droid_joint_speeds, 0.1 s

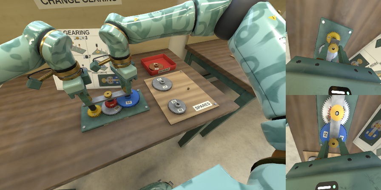R joints 127 21 -107 96 -100 95 -68, 531 -67 105, 0 0 -100, 94 34 0, 31. L joints 106 26 -80 99 -133 124 127, 529 91 102, 0 0 -100, 99 13 0, 31. Torso joints 176. Base. Camera 217 -27 414, 62 -23 -75, -35 -94 0

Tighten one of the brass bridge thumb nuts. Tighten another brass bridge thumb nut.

[-0.07, 0.00, 0.10, 0.00, -0.12, 0.13, 2.24, 0.77, 0.23, 0.03, -0.30, 0.00, 0.39, -0.35, -2.07, 0.77, 0.000, 0.000, 0.000, 0.00]
